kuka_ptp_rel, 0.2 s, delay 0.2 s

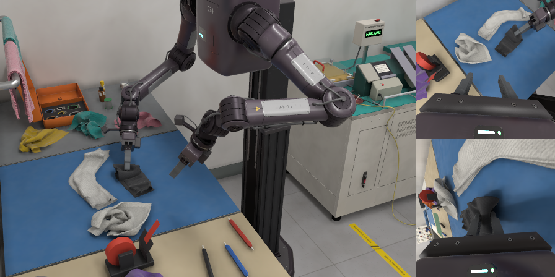R joints 0 27 -26 86 -45 -17 86, 428 -71 805, 29 64 -71, -10 -72 -69, 22. L joints -40 46 24 132 -63 -20 47, 343 249 976, 40 -40 -82, -71 -71 0, 59. Torso joints 852. Base. Camera 735 1333 1744, -36 -79 -50, -91 41 -1

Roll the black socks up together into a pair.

R: PTP_REL {A1 0.05, A2 -0.02, A3 -0.20, A4 -0.04, A5 0.18, A6 -0.11, A7 -0.32}
R: GRIP(14.6)
L: PTP_REL {A1 -0.05, A2 -0.04, A3 0.03, A4 0.02, A5 0.02, A6 -0.01, A7 -0.05}
